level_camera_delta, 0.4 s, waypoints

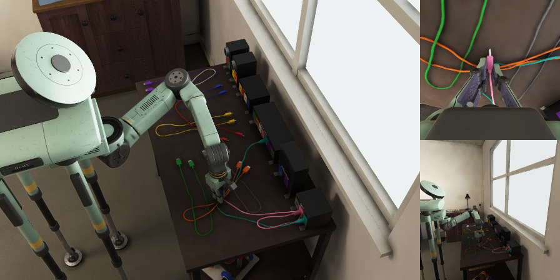R -2 1452 924, 4 100 -3, 72 0 70, 11. Base. Camera 1483, -2 77 64, 100 3 0

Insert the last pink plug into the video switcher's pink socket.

R512436525503530502489 B500500500
